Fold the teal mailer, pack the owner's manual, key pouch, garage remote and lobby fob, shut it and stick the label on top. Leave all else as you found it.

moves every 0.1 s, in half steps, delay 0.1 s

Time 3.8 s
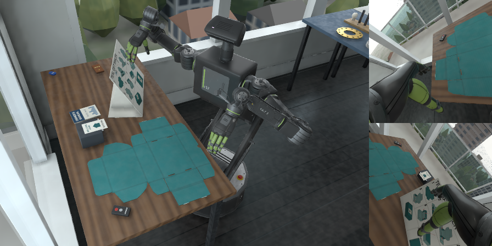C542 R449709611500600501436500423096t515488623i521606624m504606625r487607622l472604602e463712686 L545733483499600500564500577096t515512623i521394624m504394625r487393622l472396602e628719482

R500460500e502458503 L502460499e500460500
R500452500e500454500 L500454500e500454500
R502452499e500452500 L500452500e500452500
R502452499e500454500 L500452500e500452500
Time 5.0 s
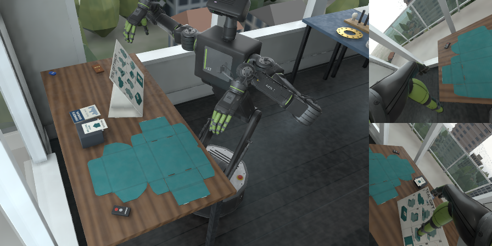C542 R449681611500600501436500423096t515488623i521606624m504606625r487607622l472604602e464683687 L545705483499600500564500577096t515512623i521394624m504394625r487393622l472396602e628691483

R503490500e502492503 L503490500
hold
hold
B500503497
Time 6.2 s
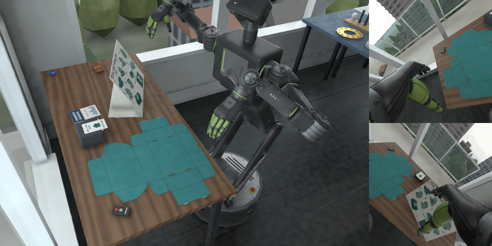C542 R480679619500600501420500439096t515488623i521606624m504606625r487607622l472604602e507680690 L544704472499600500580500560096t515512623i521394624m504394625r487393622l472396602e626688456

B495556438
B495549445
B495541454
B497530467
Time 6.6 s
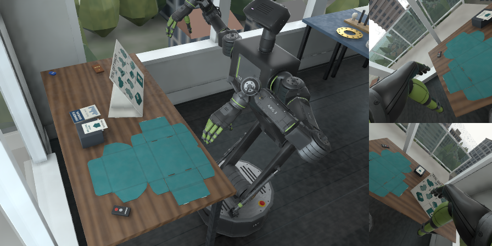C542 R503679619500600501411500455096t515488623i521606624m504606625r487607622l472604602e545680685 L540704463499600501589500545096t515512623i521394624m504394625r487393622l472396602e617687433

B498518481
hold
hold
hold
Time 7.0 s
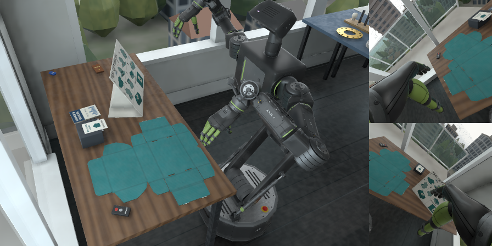C542 R509679619500600501409500459096t515488623i521606624m504606625r487607622l472604602e558680681 L539704461499600501591500541096t515512623i521394624m504394625r487393622l472396602e613687424

hold
hold
hold
hold
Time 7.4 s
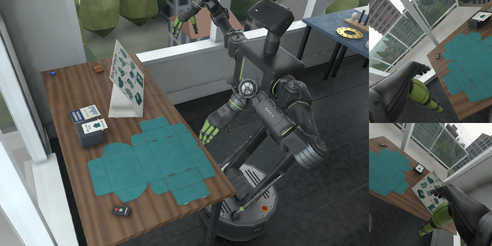C542 R509679620500600501409500459096t515488623i521606624m504606625r487607622l472604602e557680681 L538704462500600500591500540096t515512623i521394624m504394625r487393622l472396602e613687425

hold
hold
hold
R502498499
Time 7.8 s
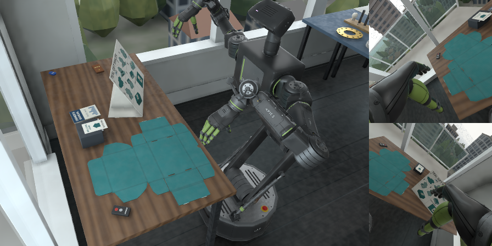C542 R509679619500600501409500459096t515488623i521606624m504606625r487607622l472604602e557680681 L538704462500600501591500541096t515512623i521394624m504394625r487393622l472396602e613687425

R501500494499502498500
R499502488495502496500
R499506481492504496500
R498508477490506493500
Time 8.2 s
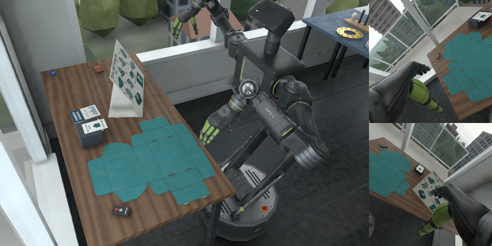C542 R509680618502600498408501460096t515488623i521606624m504606625r487607622l472604602e557680681 L538704462500600501591500541096t515512623i521394624m504394625r487393622l472396602e613687425

R497510472487508489500
R497512465483510487500
R498516460479512485500
R499518454477514482500e493496498
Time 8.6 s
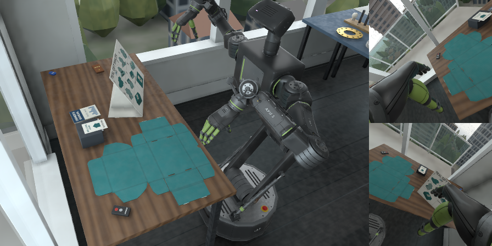C542 R508683611509599487406505466096t515488623i521606624m504606625r487607622l472604602e554680680 L538704462500600501591500541096t515512623i521394624m504394625r487393622l472396602e613687425

R501520450476516478500e490494497
R503522446475518476500
R504526440473522473500
R507526438471524467500
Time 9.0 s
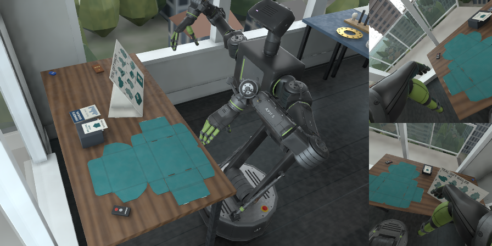C542 R509688599523592468404516476096t515488623i521606624m504606625r487607622l472604602e552679679 L538704462499600501591500541096t515512623i521394624m504394625r487393622l472396602e613687425

R508526437470524462500
R510528436469528458500
R514528435470530452500
R517528435471534447500
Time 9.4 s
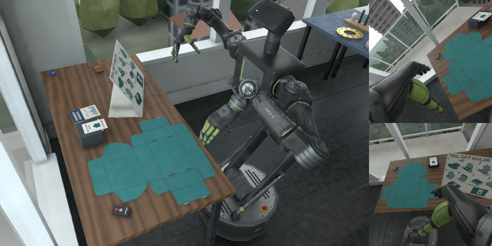C542 R511693584539573443409540489096t515488623i521606624m504606625r487607622l472604602e547680678 L538704462500600501591500541096t515512623i521394624m504394625r487393622l472396602e613687425

R518528437470536442500
R521526437471538437500
R520518439472542431500
R512510439471544427500
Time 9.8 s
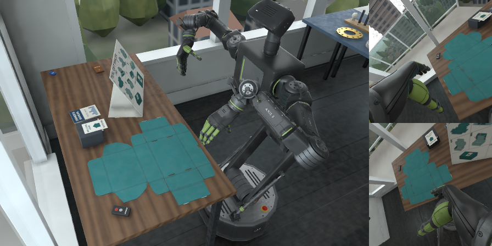C542 R516698570545538419434575498096t515488623i521606624m504606625r487607622l472604602e542682676 L538704462500600501591500541096t515512623i521394624m504394625r487393622l472396602e613687425

R499496441464550420500
R477474448456558413500
R449454461451564409500
R420442479446566408500
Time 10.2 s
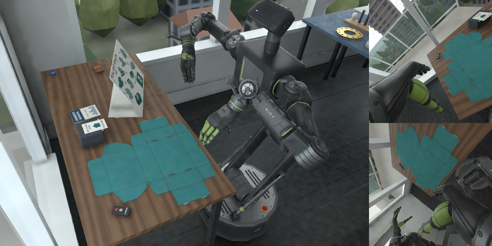C542 R512694557518491402488599489096t515488623i521606624m504606625r487607622l472604602e539685675 L538704461500600501591500541096t515512623i521394624m504394625r487393622l472396602e613687425

R400442496442566411500
R388450513442564414500
R383462523438560414500
R380482526433556418500
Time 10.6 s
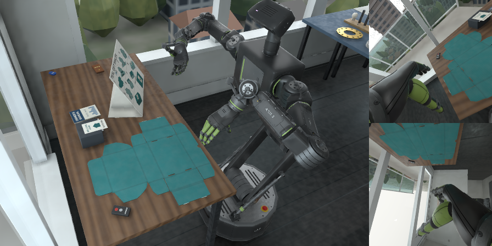C542 R488682557455461420533576444096t515488623i521606624m504606625r487607622l472604602e538685674 L538704461500600501591500541096t515512623i521394624m504394625r487393622l472396602e613687425

R381514520432552423500
R388550513438548429500
R393586509444548427500e459612453
R409610507456546426500e467608448
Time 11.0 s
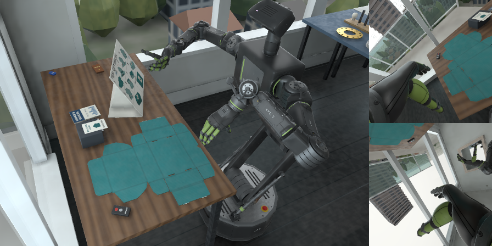C542 R461689562411472463532519407096t515488623i521606624m504606625r487607622l472604602e532696670 L538704461500600501591500541096t515512623i521394624m504394625r487393622l472396602e613687425

R426628504464544420500e473596446
R445638503466544416500e476586440
R465640496470542415500e480576438
R486630491471538417500e481562437
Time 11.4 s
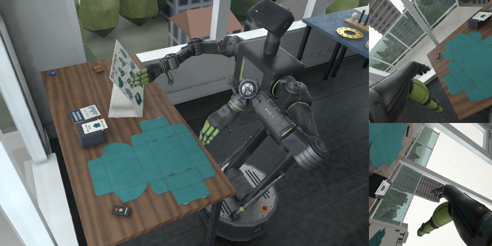C542 R446719565403525497499483401096t515488623i521606624m504606625r487607622l472604602e526717659 L538704461500600501591500541096t515512623i521394624m504394625r487393622l472396602e613688425

R499616486474538420500e482554439
R509598486476538426500e482544441
R517578485475538432500e482532444
R519556489477538438500e481520450
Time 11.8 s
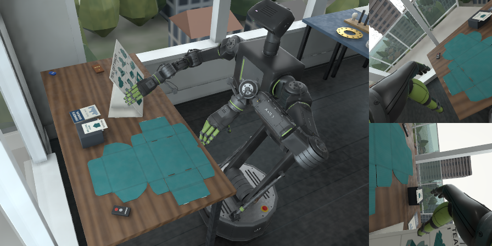C542 R447746563434574511459477412096t515488623i521606624m504606625r487607622l472604602e522729646 L538704461500600501591500541096t515512623i521394624m504394625r487393622l472396602e613687425

R519540489479540444500e480512453
R519528489482540449500e480508455
R520520490484536455500e481504460
R520514490486534461500e482502466
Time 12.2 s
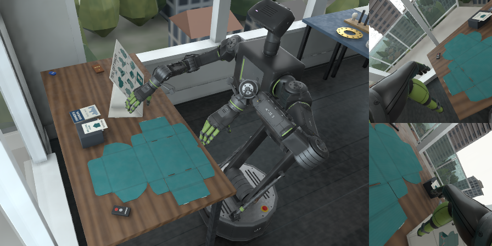C542 R453755560473595512428488432096t515488623i521606624m504606625r487607622l472604602e518732636 L538704461499600501591500541096t515512623i521394624m504394625r487393622l472396602e613687425

R520508490490532465500e484500467
R522504489492528469500e486498471
R519502491494522475500
R517502493496518478500
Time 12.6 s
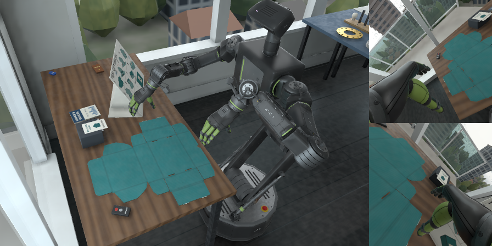C542 R458758558500600508413504450096t515488623i521606624m504606625r487607622l472604602e515732629 L538704461499600501591500541096t515512623i521394624m504394625r487393622l472396602e613687425

R514500495497514482500
R510498497499512488500
R507498500500508493500
hold
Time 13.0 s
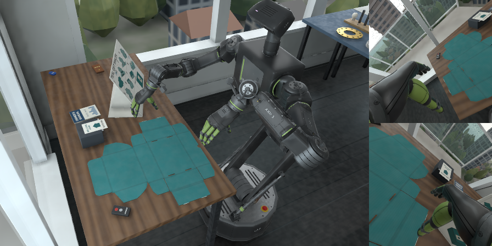C542 R461758557512599506410513460096t515488623i521606624m504606625r487607622l472604602e514733625 L538704461500600501591500541096t515512623i521394624m504394625r487393622l472396602e613687425

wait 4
R504496502
hold
hold
hold
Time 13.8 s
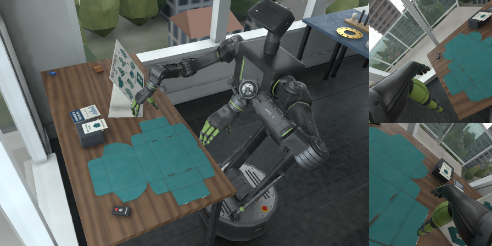C542 R462758557513599506409514460096t515488623i521606624m504606625r487607622l472604602e514733625 L538704461500600501591500541096t515512623i521394624m504394625r487393622l472396602e613687425

R501522502 L475530493500500497500
R501546502 L451564487502500493500
R500560500499500498500e513516508 L437580484504500492500
R498552501 L437578484502500493500
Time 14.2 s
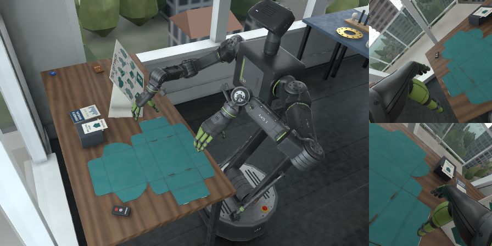C542 R462763557513599506409514460096t515488623i521606624m504606625r487607622l472604602e515734625 L533710460502600502591497541096t515512623i521394624m504394625r487393622l472396602e611690425

R501532504 L441578484502500493500
L444578484502500493500
R503498500 L453584487501500494500
R503498500 L463590490
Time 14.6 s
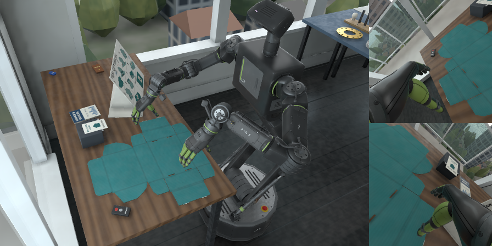C542 R461770557513599505410514460096t515488623i521606624m504606625r487607622l472604602e517736626 L519729456509599505591490540096t515512623i521394624m504394625r487393622l472396602e603698427

L472594493499500498500e491534509
L478596494e490530510
L479598495502502499500
L479596495502502499500
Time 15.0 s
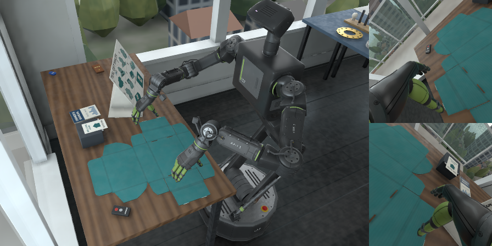C542 R461770557513599505410514460096t515488623i521606624m504606625r487607622l472604602e517736626 L512750454511599505591488540096t515512623i521394624m504394625r487393622l472396602e600705429

L479596495500500497500
L481590494
L489556498
L497518500
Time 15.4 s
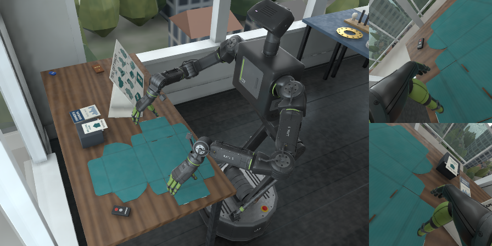C542 R461770557513599505410514460096t515488623i521606624m504606625r487607622l472604602e517736626 L508770453513599506591485540096t515512623i521394624m504394625r487393622l472396602e597713433

hold
hold
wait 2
L501496502
hold
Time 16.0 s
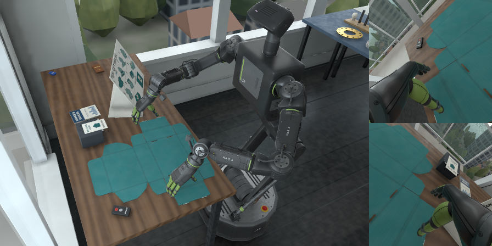C542 R461770557513599505410514460096t515488623i521606624m504606625r487607622l472604602e517736626 L508770452513599506591486540096t515512623i521394624m504394625r487393622l472396602e597714433

hold
L504496502
hold
hold
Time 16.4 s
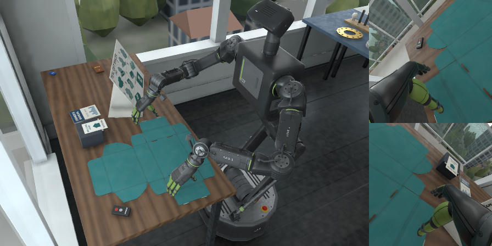C542 R461770557513599505410514460096t515488623i521606624m504606625r487607622l472604602e517736626 L508770453513599506591486540096t515512623i521394624m504394625r487393622l472396602e597714433

R503522500 L503518500
R506542501 L506538501
R506542501 L507538502
R503530500 L504526502
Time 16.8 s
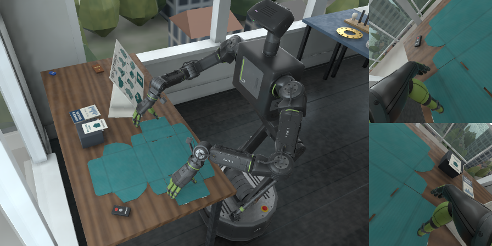C542 R462776557513599505410515460096t515488623i521606624m504606625r487607622l472604602e518738626 L508775453513599506591486540096t515512623i521394624m504394625r487393622l472396602e597716434

R503524500 L501520502
R501520502 L501520502
R501512502 L503512500
hold
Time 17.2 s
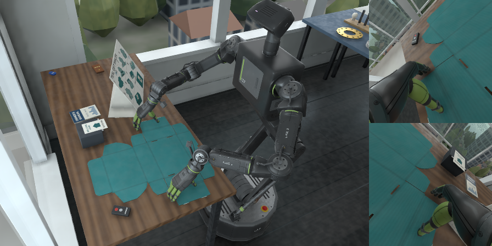C542 R462781557513599505410514460096t515488623i521606624m504606625r487607622l472604602e520740626 L508780453512599506591487540096t515512623i521394624m504394625r487393622l472396602e597718435

L503502500
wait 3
R501502502 Lm500499500
R501508502 Lm500498500
hold
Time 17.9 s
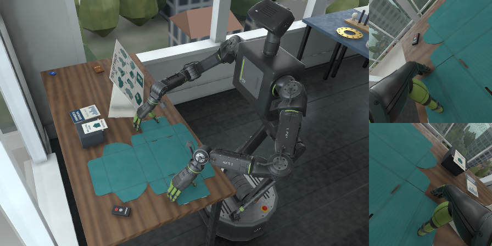C542 R462782557513599505410514460096t515488623i521606624m504606625r487607622l472604602e520740626 L508780453512599505591487540096t515512623i521394624m504394625r487393622l472396602e597718435

R503506500
hold
Lm500499501
hold
Rm500502500 Lm500498501
R504504502 L504502502
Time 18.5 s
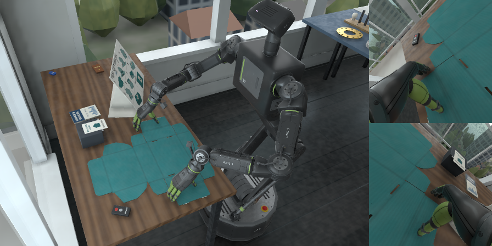C542 R462782557512599505409513460096t515488623i521606624m504605625r487607622l472604602e521740626 L508780453512599505591487540096t515512623i521394624m504394626r487393622l472396602e597718435

R512504506 L512502506m500498500
R523504511 L521502509
R527504513m501500501 L527502510
R527504513 L528502512
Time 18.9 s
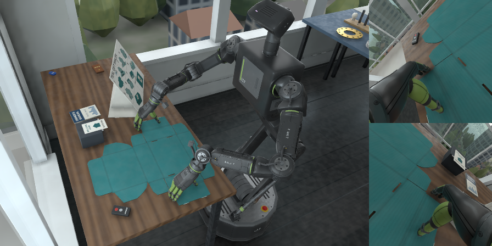C542 R464782557512599505409513460096t515488623i521606624m504610624r487607622l472604602e522741628 L511780454512599505591487540096t515512623i521394624m504390625r487393622l472396602e599718434

R521504509m500496502 L519502509m501504500
Rm500494502
Rm500493502 L504502502m500505500
Rm500492502 Lm500505501
